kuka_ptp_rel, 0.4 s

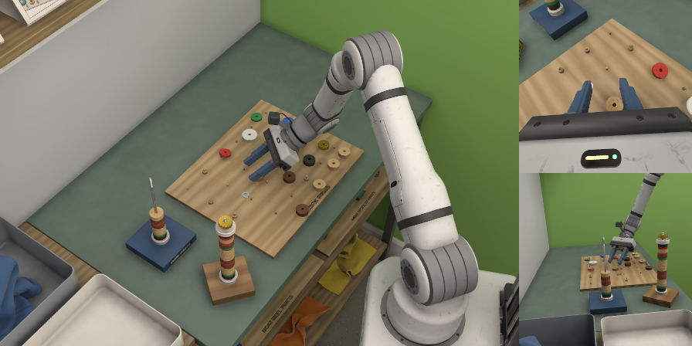R joints 59 53 103 75 52 31, 485 -380 864, 69 33 -64, 44 -90 0, 43. Torso joints 546. Base. Camera 242 740 2175, 13 -64 -76, -98 -20 0

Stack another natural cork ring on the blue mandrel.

PTP_REL {A1 1.90, A2 1.27, A3 -1.74, A4 -1.44, A5 0.88, A6 0.38}
